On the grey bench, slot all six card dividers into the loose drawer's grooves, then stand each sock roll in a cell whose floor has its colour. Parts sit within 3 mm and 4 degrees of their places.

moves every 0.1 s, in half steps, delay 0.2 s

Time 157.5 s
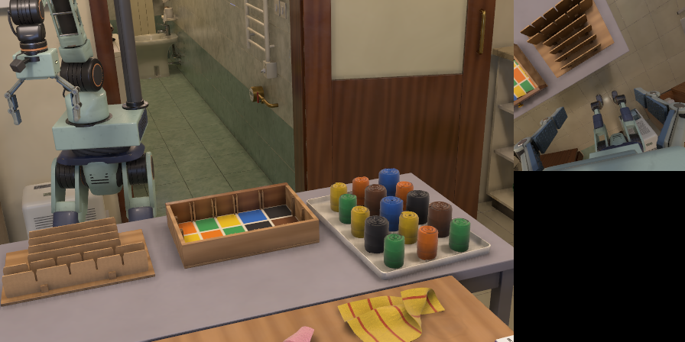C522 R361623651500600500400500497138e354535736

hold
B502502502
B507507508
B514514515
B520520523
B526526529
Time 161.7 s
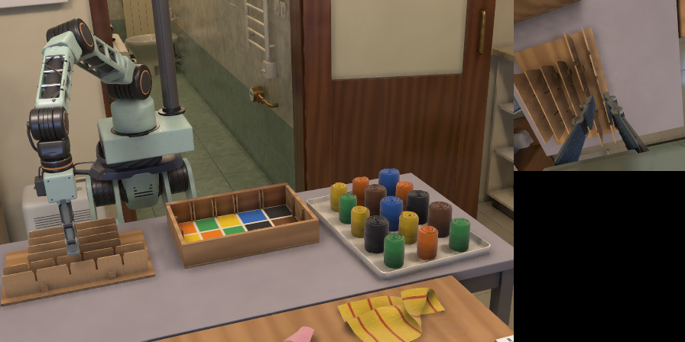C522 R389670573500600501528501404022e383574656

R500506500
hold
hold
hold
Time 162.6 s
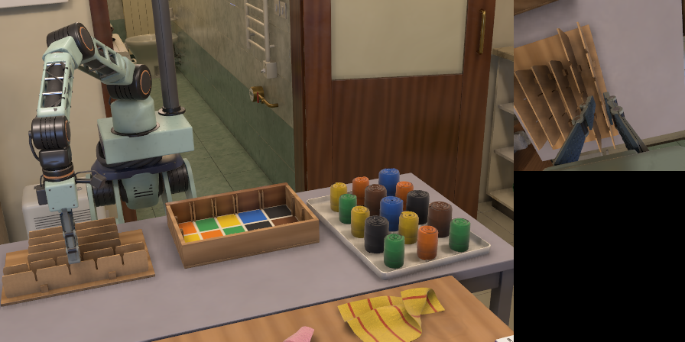C522 R389674572500600500528500404022e383577655

R500524500
R498516501
R498510501
R500506500
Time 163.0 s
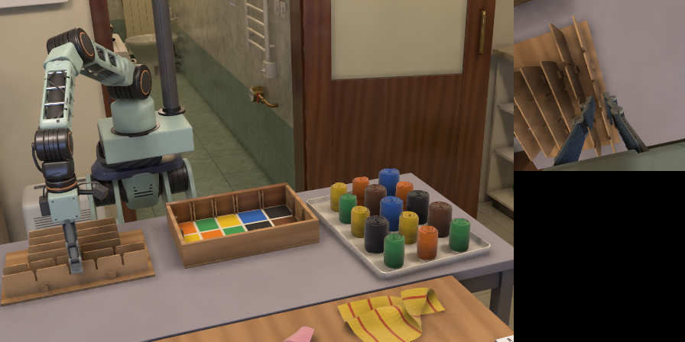C522 R390681572500600500528500404022e383580653

hold
hold
R499500498499500498478
hold
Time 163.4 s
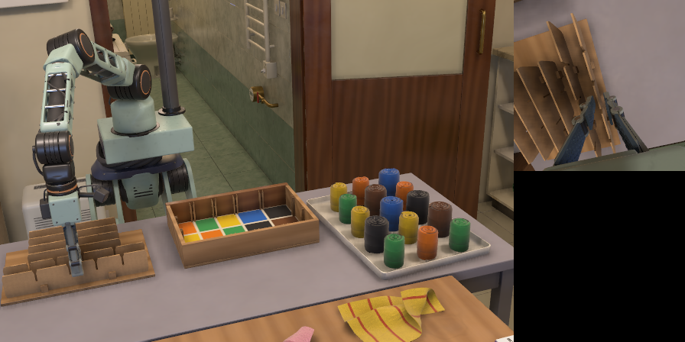C522 R390682572500600500528500404022e383580653

hold
R501500502
hold
hold
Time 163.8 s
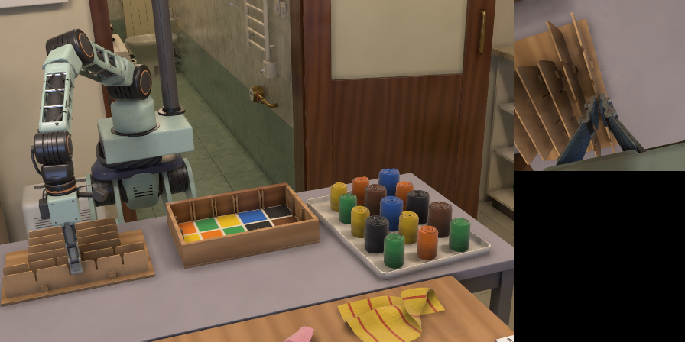C522 R390682571501600500528500404003e382580653

hold
hold
R500486500
R500468500
R500440500
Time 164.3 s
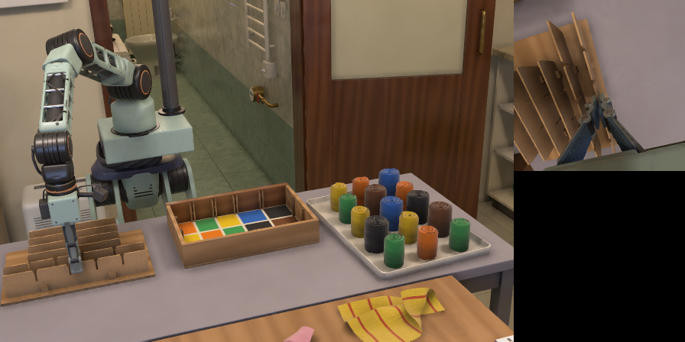C522 R390682572501600500528500404002e382580653

R503422501
R513422506500502500500
R528436513501506502500
R550462525501524502500
